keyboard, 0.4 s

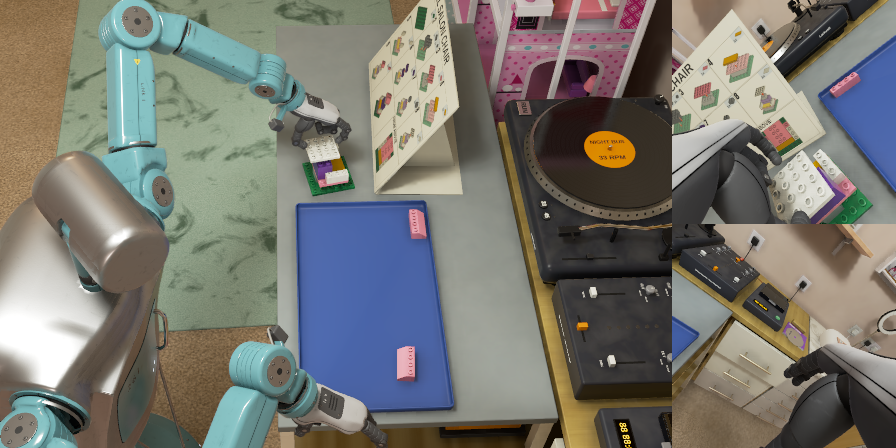R 27 1251 599, 0 100 0, 98 0 -18, 96, tips 15 -12 123, 21 106 124, 4 106 125. L -7 1393 1336, -1 100 0, -97 -1 -23, 39, tips 15 -10 113, 15 -85 116, 6 -44 69. Base. Camera 1500, 1 78 63, 100 -2 0

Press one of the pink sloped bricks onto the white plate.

L> r9 x1 index 0 2 -1 middle 0 0 3
